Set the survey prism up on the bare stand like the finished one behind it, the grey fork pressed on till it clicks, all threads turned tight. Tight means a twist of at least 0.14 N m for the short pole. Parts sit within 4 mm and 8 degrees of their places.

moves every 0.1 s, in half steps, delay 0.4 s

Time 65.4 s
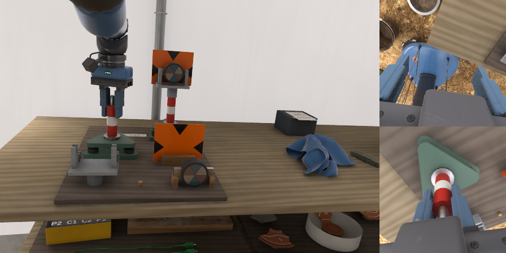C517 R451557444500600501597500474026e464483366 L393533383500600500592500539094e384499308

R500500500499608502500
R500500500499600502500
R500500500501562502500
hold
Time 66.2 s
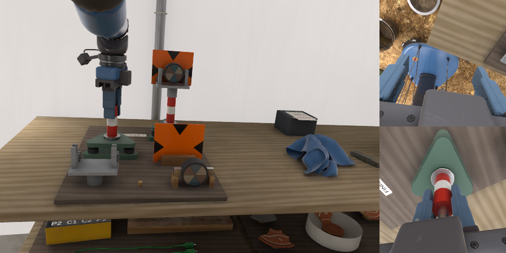C517 R451557444500600500483500401027e464483367 L393533383500600500592500539094e384499308

R500500500500502500500
hold
hold
hold
hold
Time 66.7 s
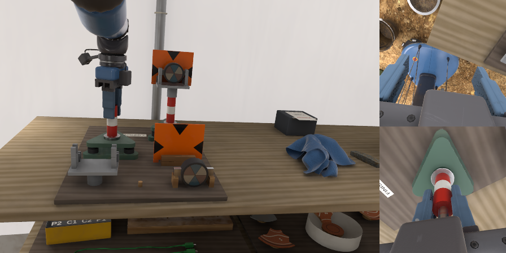C517 R451557444500600500482500402026e464483367 L393533383500600500592500539094e384499308

hold
R499466498500494500500
R499432496500490500540
R500416485500484500540
R501420468500480500540
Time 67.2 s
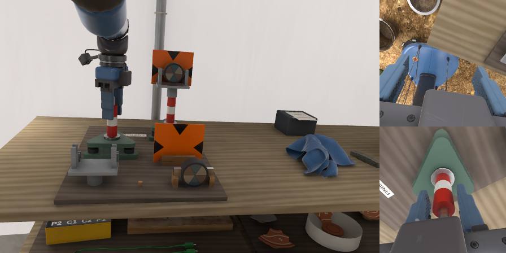C517 R451557444500600500481500402040e464483367 L393533383500600500592500539094e384499308

R504462436498480501538
R504512407498482501500
R504534394498482499500
R504538394499482498500
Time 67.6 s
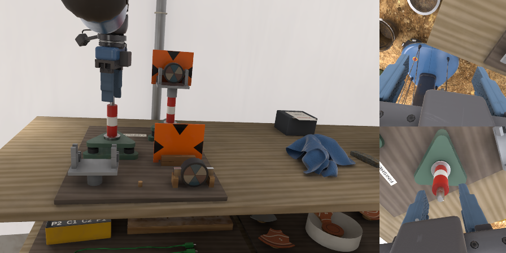C517 R450543442500600501491501400053e465486364 L393533383500600500592500539094e384499308

R503546397500484500500
R503554405498484501500
R503558426498484501500
R502556449498488501500
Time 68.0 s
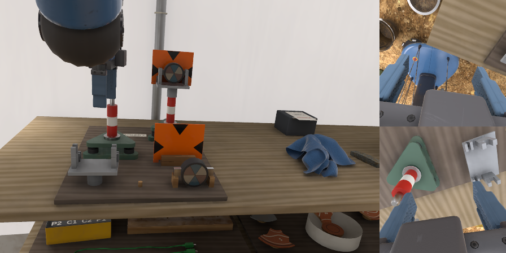C517 R451544423500600500505500400084e466500348 L393533383500600500592500539094e384499308

R500534473
R500510492499498498500
R500500500
R500500500500500500500
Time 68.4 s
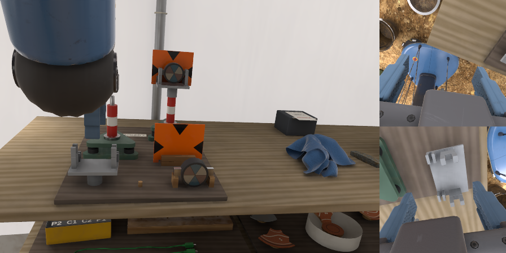C517 R452556404499600500516500401084e469511329 L393533383500600500592500539094e384499308

R500502500
R502518499
R502538499
R500554500
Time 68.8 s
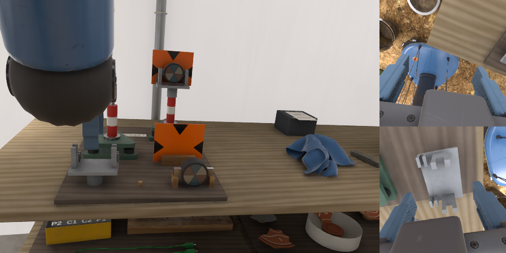C517 R452559402500600500518500402084e470512325 L393533383500600500592500539094e384499308

R500560500
R500558500
R502550499500500500473
R500534500
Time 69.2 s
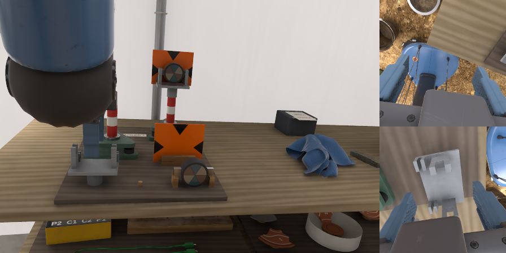C517 R452565402500600500518500402084e470512325 L393533383500600500592500539094e384499308

R499520498
R499508498
hold
R500500500
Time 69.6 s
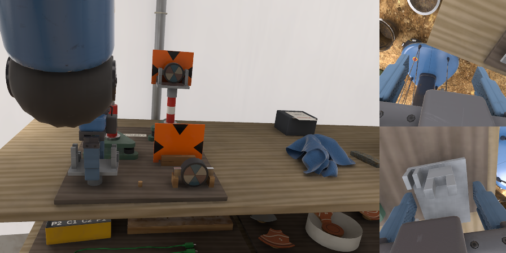C517 R452577402500600499518499402084e470512325 L393533383500600500592500539094e384499308

hold
hold
hold
R500480500
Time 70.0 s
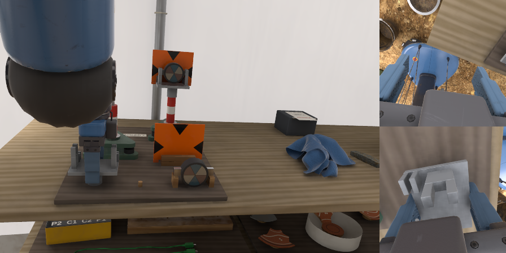C517 R452579402500600500518500402068e470512325 L393533383500600500592500539094e384499308

R501458504
R500440521
R497428540
R496422556
R497422561
R499424565
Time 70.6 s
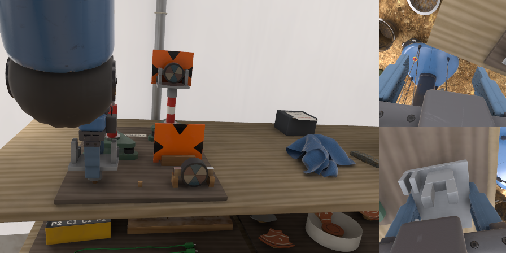C517 R452574402500600500518500402068e470512325 L393533383500600500592500539094e384499308

R497424566
R496424564501500502500
R498426563
R498434570
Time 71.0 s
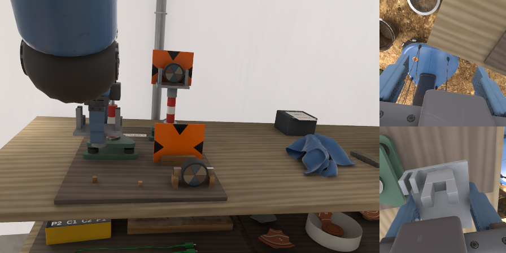C517 R452558414500600500518500402068e468508336 L393533383500600500592500539094e384499308

R498448576
R496478572
R497504559
R500510534
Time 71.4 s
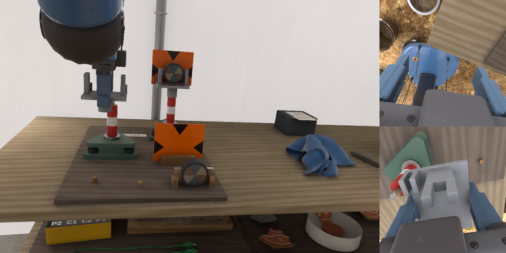C517 R451542428499600500518500402068e466498351 L393533383500600500592500539094e384499308

R501504510
hold
hold
R499498498
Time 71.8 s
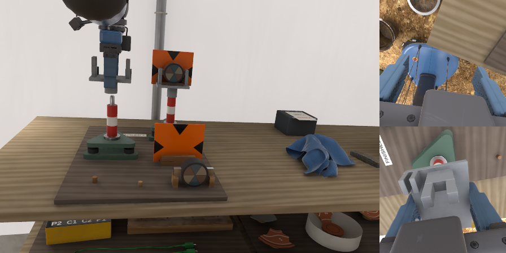C517 R450536444499600499518499402068e464484365 L393533383500600500592500539094e384499308

hold
R498500501
hold
hold
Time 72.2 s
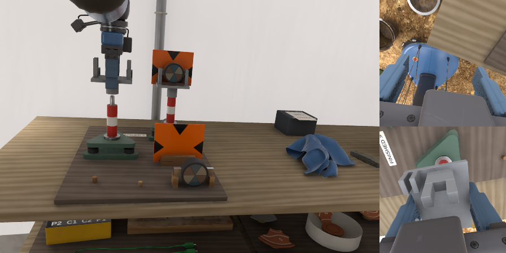C517 R450536445499600500518500402068e464483366 L393533383500600500592500539094e384499308

hold
R500500500
R500504500
R500516500
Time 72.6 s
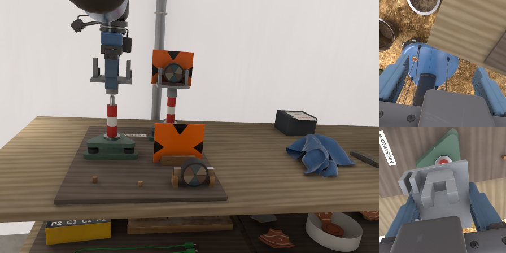C517 R450537445499600500518500402068e464483366 L393533383500600500592500539094e384499308

R500528500
R500534500
R499532498
R499518498
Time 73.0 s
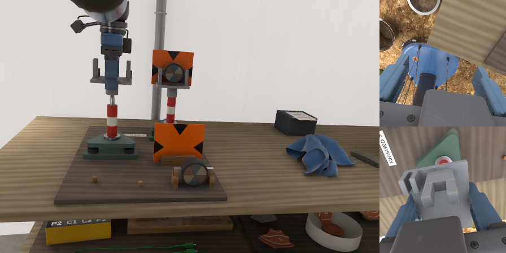C517 R450538445499600500518500402068e464483367 L393533383500600500592500539094e384499308

hold
hold
hold
R500514500
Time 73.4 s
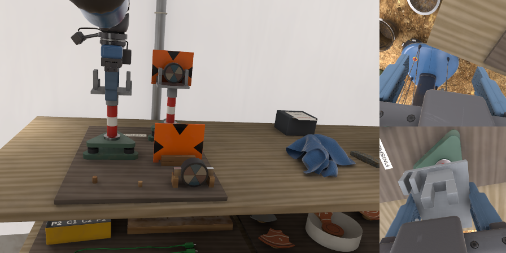C517 R450544445499600500518500402068e464483366 L393533383500600500592500539094e384499308

R499526498
R499538498
R499546498
R499548498
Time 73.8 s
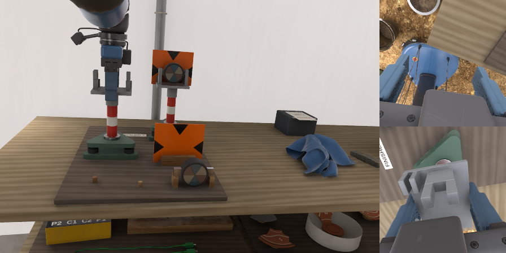C517 R450544445499600500518500402068e464483366 L393533383500600500592500539094e384499308

R499544498
R499526498
R499506498
R499498498
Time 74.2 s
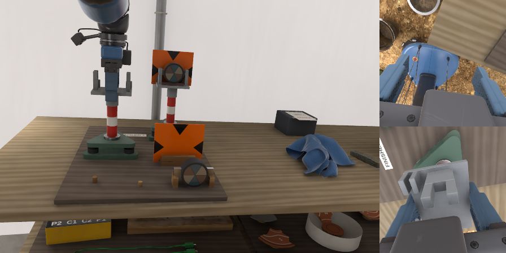C517 R450544445499600500518500402068e464481368 L393532382500600501592500539094e384499308

R499492498
hold
hold
hold
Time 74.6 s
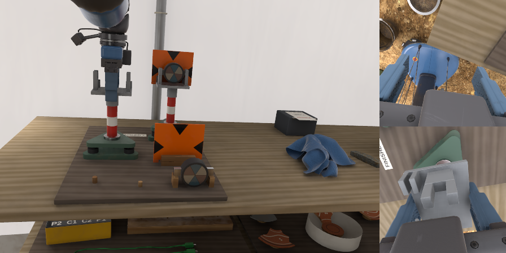C517 R450544445499600500518500402068e464483367 L393533383500600500592500539094e384499308

hold
R499496498500500500516
R499498498
hold
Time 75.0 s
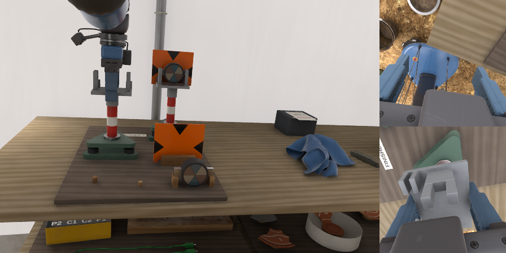C517 R450544445499600500518500402068e464484366 L393533383500600500592500539094e384499308

hold
hold
hold
hold
hold
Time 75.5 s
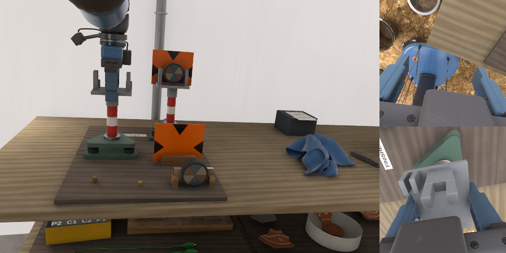C517 R450544445499600500518500402068e464483366 L393533383500600500592500539094e384499308

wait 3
R502502499
hold
hold
R499498498
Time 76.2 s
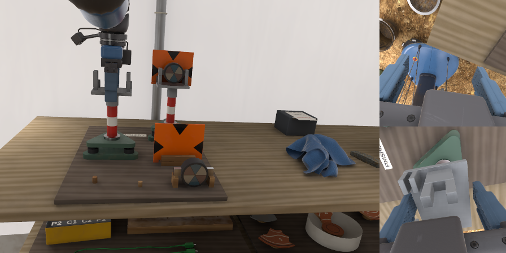C517 R450544445499600500518500402084e464483366 L393533383500600500592500539094e384499308

R504496499
R526488505
R555476511
R577464514
R589462511500500500472
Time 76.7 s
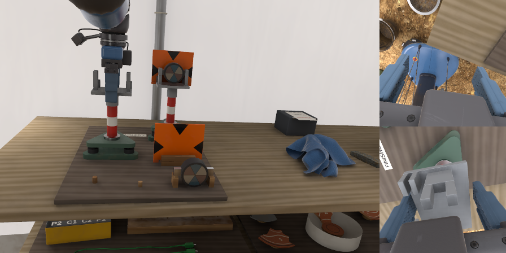C517 R450544445499600500518500402084e464484366 L393533383500600500592500539094e384499308

R595478497
R591498475
R577524452
R562542435
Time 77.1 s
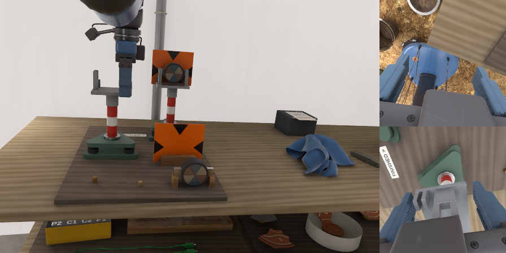C517 R461540447499600500518500402084e469483367 L393533383500600500592500539094e384499308

R554552428
R552552428
R554552428
R554552430
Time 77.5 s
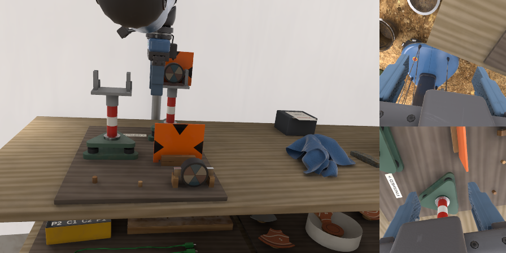C517 R481539442499600500518500402064e479489362 L393533383500600500592500539094e384499308

R554552430
R552552430499500498500
R548548436
R540538444
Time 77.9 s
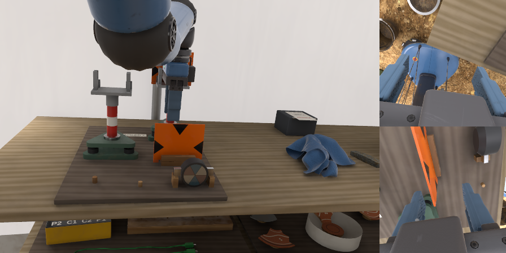C517 R493551426499600500518500402056e483501347 L393533383500600500592500539094e384499308

R524522468
hold
hold
hold
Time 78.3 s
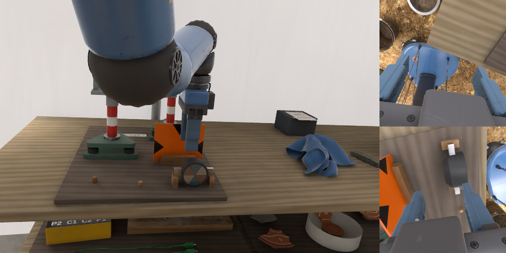C517 R504562411500600500518500402056e485509333 L393533383500600500592500539094e384499308

hold
hold
R500498500
hold
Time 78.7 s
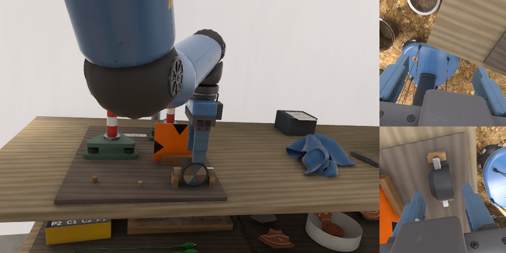C517 R507565407500600500518500402056e486510330 L393533383500600500592500539094e384499308

hold
hold
R500518500
R500538500
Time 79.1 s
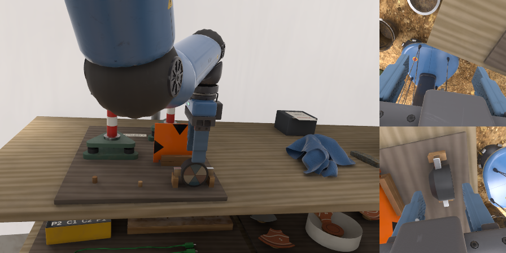C517 R507565407500600500518500402056e486510330 L393533383500600500592500539094e384499308

R500548500
R500546500500500500476
R502534499
R500520500
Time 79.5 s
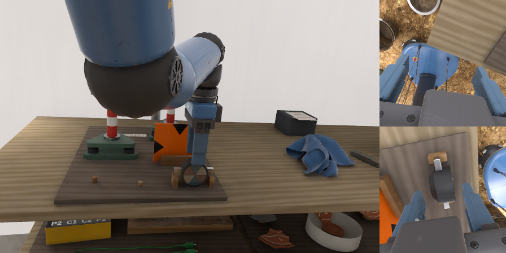C517 R507568407500600500518500402056e486510330 L393533383500600500592500539094e384499308

R500508500
R499502498
hold
hold
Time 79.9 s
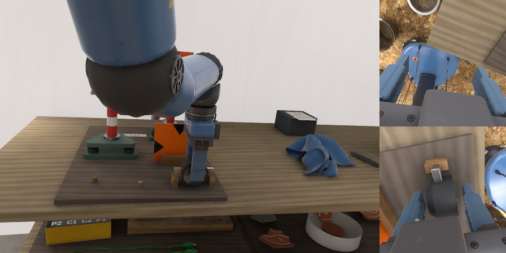C517 R507577407500600499518500402056e486510331 L393533383500600500592500539094e384499308

hold
hold
R500478500
R496456501
R476436509
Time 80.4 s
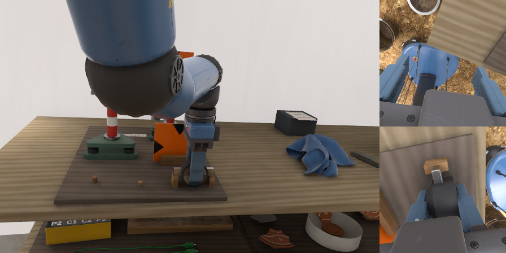C517 R507577407500600500518500402040e486510331 L393533383500600500592500539094e384499308

R451426519
R433424526
R423428529
R421430528
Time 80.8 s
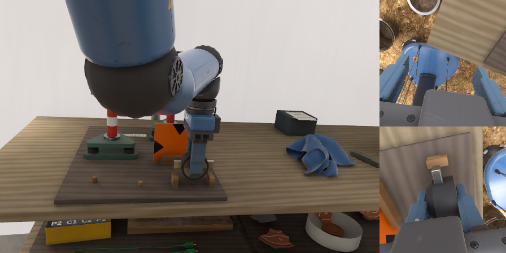C517 R506571407500600500518500402040e486510330 L393533383500600500592500539094e384499308

R421432528
R423430527
R423430527
R421430530507500502500
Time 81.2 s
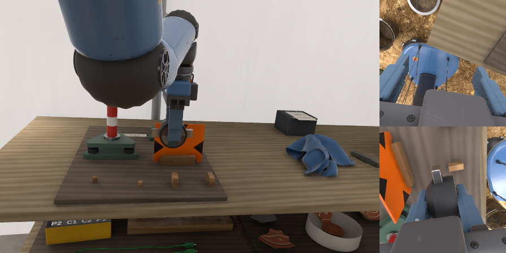C517 R491555413500600500518500402040e482509334 L393533383500600500592500539094e384499308

R420430532513500502500
R420430534518500503500
R425434537514500504500
R440456549496500501500
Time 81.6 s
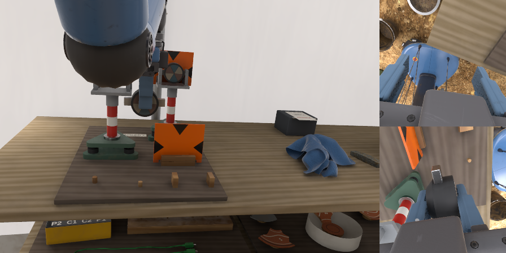C517 R474540420500600500518500402040e476505342 L393533383500600500592500539094e384499308

R455478566480500497500
R469492572482498497500
R481502570491500498500
R492506548
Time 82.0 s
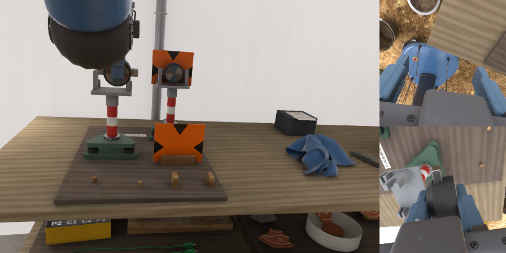C517 R457525428498599510518510402040e469501348 L393533383500600500592500539094e384499308

R499500517
hold
hold
hold
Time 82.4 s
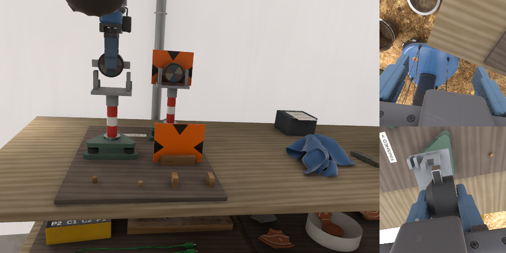C517 R450525443500600498518498402040e464484366 L393533384500600500592500539094e384499308

hold
R501502502
R501502502
hold
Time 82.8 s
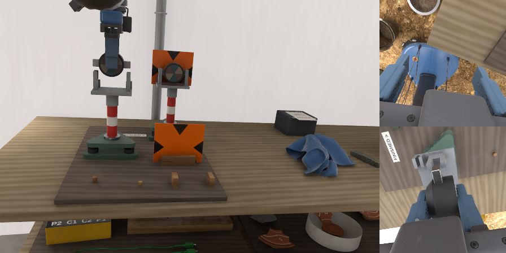C517 R451524444500600499518499402040e464482367 L393533383500600500592500539094e384499308

hold
R500498500
R500504500502498499500
R502514499
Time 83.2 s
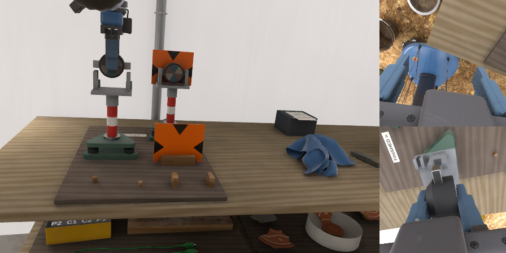C517 R451525444500600499518499402040e464482367 L393533383500600500592500539094e384499308

R499520498
R499514498
hold
R500498500
